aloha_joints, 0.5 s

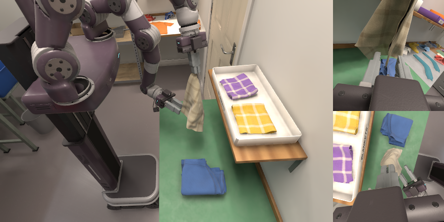R joints -29 28 16 93 -29 49 118, 461 -59 1254, 15 -35 -93, -92 -38 0, 2. L joints -22 73 63 60 -21 -100 8, 403 -35 1021, 73 -68 -10, -65 -72 24, 32. Torso joints 983. Base. Camera 371 -630 1653, -4 68 -73, 100 -2 -7
[-0.384, 1.279, 1.102, 1.046, -0.373, -1.740, 0.137, 0.34, -0.514, 0.491, 0.279, 1.621, -0.514, 0.864, 2.054, 0.02, 0.983, 0.000, 0.000, 0.000]

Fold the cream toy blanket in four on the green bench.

[-0.415, 1.289, 1.069, 1.025, -0.338, -1.700, 0.161, 0.31, -0.514, 0.491, 0.279, 1.621, -0.514, 0.864, 2.055, 0.01, 0.983, 0.000, 0.000, 0.000]
